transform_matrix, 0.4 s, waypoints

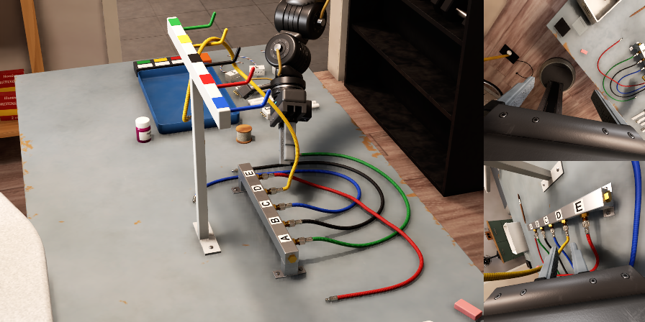R 359 -560 92, 56 42 -71, -42 -59 -69, 24. L 386 -21 408, 0 0 -100, 0 -100 0, 110. Camera 1438 222 892, -66 -55 -52, -63 77 -1
right matrix: 0.710 -0.421 0.564 0.359 -0.686 -0.594 0.420 -0.560 0.159 -0.685 -0.711 0.092; gripper: 0.024
left matrix: 1.000 0.001 -0.001 0.386 0.001 -1.000 0.001 -0.021 -0.001 -0.001 -1.000 0.408; gripper: 0.110

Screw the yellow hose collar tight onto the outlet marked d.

right matrix: 0.752 -0.507 0.421 0.328 -0.639 -0.717 0.279 -0.536 0.160 -0.478 -0.863 0.140
left matrix: 1.000 0.000 -0.001 0.386 0.000 -1.000 0.000 -0.021 -0.001 0.000 -1.000 0.408
